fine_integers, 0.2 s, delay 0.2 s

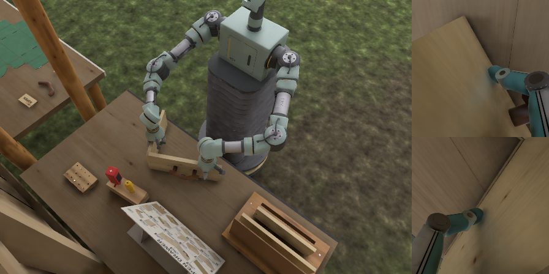R 603 -117 818, -1 2 -100, 48 -87 -3, 21, tips 0 -4 144, 14 21 149, -16 20 150. L 558 175 821, 1 0 -100, 86 50 1, 11, tips 0 18 145, 5 -10 140, -5 -10 141. Base. Camera 1037 540 2141, -41 -32 -86, -64 76 2
60282,-11657,81801,-30166,-7788,94,2059,0,-416,14443,1411,2079,14927,-1562,2029,14959,55827,17520,82075,15602,27157,66,1103,0,1836,14508,470,-1003,14029,-464,-1008,14069,0,0,0

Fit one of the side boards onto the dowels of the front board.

60157,-11173,81857,-30163,-7848,162,1809,0,2374,12247,1415,-21,14616,-1318,-116,14547,55720,17397,80555,15681,27206,15,4315,0,-2302,11149,-2913,1646,9754,2852,1646,9867,-6,13,6
